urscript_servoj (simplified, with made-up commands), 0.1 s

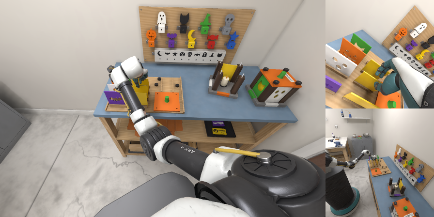R joints 44 -10 73 -29 -79 29, 653 -206 146, 7 -4 -100, 87 -48 8, 17, tips 15 30 124, 24 62 125, 6 63 125, -10 40 66, -22 39 59. Torso joints 346. Base. Head -29 49. Camera 79 -40 642, 55 -31 -77, -48 -88 2
servoj([0.7601, -0.1795, 1.2818, -0.5148, -1.3709, 0.5143])
rq_move(209)
set_thumb([0.015, 0.030, 0.124])
set_index([0.024, 0.062, 0.125])
set_middle([0.006, 0.063, 0.125])
set_ring([-0.010, 0.040, 0.066])
set_little([-0.022, 0.039, 0.059])
set_torso([0.346])
set_base([0.000, 0.000, 0.0000])
set_head([-0.4991, 0.8514])

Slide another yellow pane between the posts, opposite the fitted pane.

servoj([0.7383, -0.1799, 1.2652, -0.5215, -1.3349, 0.5304])
rq_move(227)
set_thumb([0.015, 0.033, 0.124])
set_index([0.024, 0.057, 0.125])
set_middle([0.006, 0.059, 0.125])
set_little([-0.021, 0.039, 0.059])
set_base([0.000, 0.000, -0.0002])
set_head([-0.5002, 0.8485])
